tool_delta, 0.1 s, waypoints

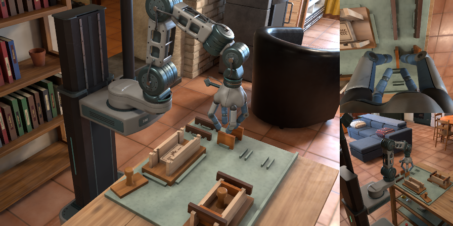R 217 693 1083, 0 100 1, 99 0 10, 37, tips 0 -28 157, 28 0 157, 0 28 158, -28 0 157. Base. Camera 803, 1 51 86, 100 -2 0

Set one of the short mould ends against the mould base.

R502504516500499493501t500500499i500500500m500500499r500500499 B500500500
